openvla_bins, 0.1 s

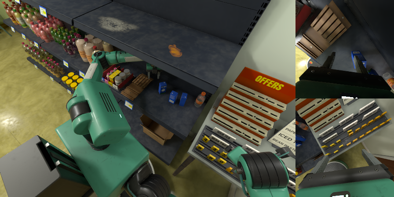R 332 238 507, 34 36 87, 54 68 -49, 110. L 46 -166 1089, -2 59 80, 100 -2 4, 61. Base. Camera 916, 2 -59 -81

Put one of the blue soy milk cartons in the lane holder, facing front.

128 128 128 128 128 128 255 143 134 124 130 120 120 141 128 128 128
